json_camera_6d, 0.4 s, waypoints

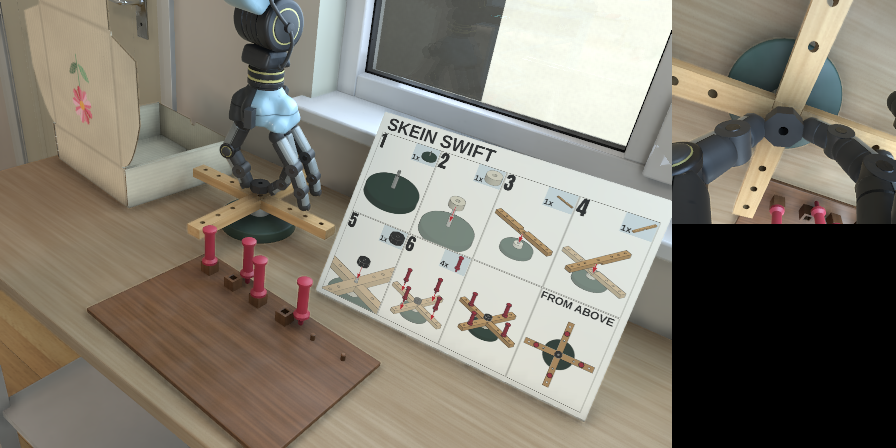R -135 -78 1036, -11 86 50, 95 25 -21, 28, tips 0 -27 175, 30 94 176, 0 24 177, -30 95 176. Camera 560, 11 -86 -50
{"arm": {"position": [-0.135, -0.078, 1.036], "rotation": [0.305, -0.453, 0.838, 0.946, 0.246, -0.211], "gripper": 0.028, "thumb": [0.000, -0.027, 0.175], "index": [0.030, 0.094, 0.176], "middle": [0.000, 0.024, 0.177], "ring": [-0.030, 0.095, 0.176]}}

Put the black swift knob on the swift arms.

{"arm": {"position": [-0.135, -0.078, 1.037], "rotation": [0.912, -0.112, 0.395, 0.395, 0.498, -0.772], "gripper": 0.014, "thumb": [0.000, -0.007, 0.168], "index": [0.030, 0.094, 0.176], "middle": [0.000, -0.007, 0.164], "ring": [-0.030, 0.095, 0.176]}}
